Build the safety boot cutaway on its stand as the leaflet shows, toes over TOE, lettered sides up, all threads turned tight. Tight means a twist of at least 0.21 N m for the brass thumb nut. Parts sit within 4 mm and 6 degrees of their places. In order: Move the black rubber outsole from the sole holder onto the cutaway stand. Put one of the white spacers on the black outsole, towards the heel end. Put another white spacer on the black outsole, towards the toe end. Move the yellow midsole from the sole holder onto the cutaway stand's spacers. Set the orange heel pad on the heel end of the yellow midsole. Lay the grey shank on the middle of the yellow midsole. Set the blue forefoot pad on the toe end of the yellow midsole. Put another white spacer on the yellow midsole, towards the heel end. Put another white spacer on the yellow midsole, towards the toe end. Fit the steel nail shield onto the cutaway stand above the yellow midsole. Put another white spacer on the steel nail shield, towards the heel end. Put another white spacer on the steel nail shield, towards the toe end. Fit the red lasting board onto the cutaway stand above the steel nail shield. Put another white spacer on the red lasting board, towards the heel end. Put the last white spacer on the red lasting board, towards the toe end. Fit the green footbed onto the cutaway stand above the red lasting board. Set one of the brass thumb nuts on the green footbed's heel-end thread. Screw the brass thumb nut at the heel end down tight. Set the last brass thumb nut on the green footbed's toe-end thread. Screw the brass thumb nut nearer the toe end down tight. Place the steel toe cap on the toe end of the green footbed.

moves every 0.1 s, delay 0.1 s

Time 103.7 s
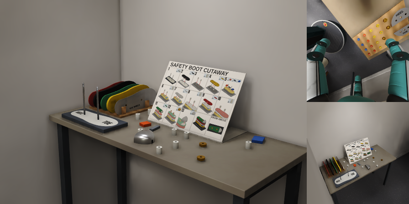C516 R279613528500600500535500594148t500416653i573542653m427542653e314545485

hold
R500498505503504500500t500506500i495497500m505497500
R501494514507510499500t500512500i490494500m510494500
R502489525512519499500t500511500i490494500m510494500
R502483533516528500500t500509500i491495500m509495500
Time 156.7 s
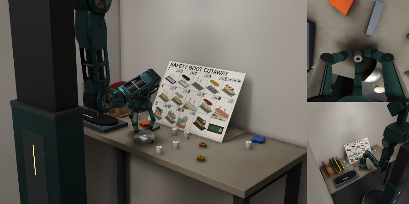C516 R491644652500600500564500423038t500473653i524514653m477513652e457594591

Rt500505500i495497500m504498500
hold
Rt500505500i495497500m504497500
Rt500505500i495497500m504497500
Rt500505500i495497500m504497500
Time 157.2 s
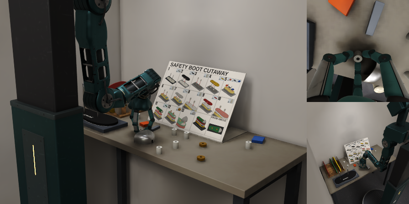C516 R491644652500600500564500423028t500478653i519511653m480511652e457594591

Rt500505500i495497500m504497500
Rt500505500i494497499m505497500
Rt500501500i498499499m505497500
Rt500504498i494497497m505497497
Rt500508496i489494494m510494494
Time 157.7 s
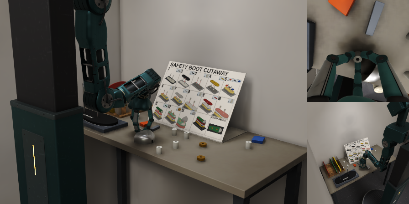C516 R491644652500600500564500423018t500483653i515508653m484509654e457594591

Rt500511495i487492493m511493493
Rt500508496i490494494m509495495
R500494501i490494495
R500484501
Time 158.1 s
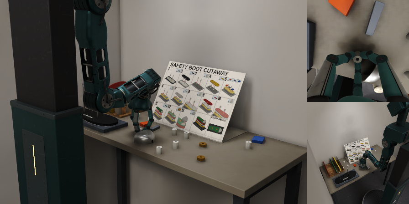C516 R491644652500600500564500423016t500483653i514508652m486508652e457594591

R499475502i491494495
R497470504500499501500
R491469512500497502500
R482470523501494502500
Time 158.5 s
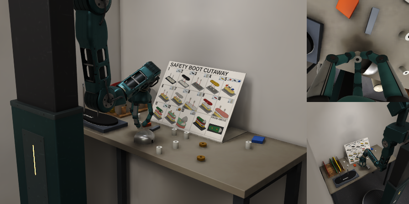C516 R491635653500600500564500423016t500483652i514508652m486508652e459594592

R474471535501492503500
R468473543502491503500
R465475547502492503500
R463476548502493503500t500510496i489493494m510493495
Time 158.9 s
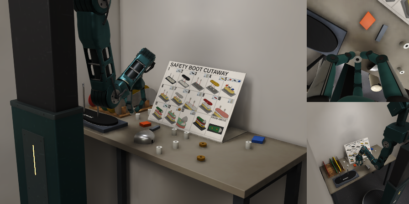C516 R481623666497600501571503430016t500483652i514508652m486508652e463592601

R463475547502493502500t500511495i487492493m512493494
R462474545503493501500i487491493m512492493
R460473543503493501500i487491493m512492493
R458472540502493500500i487491493m512492493
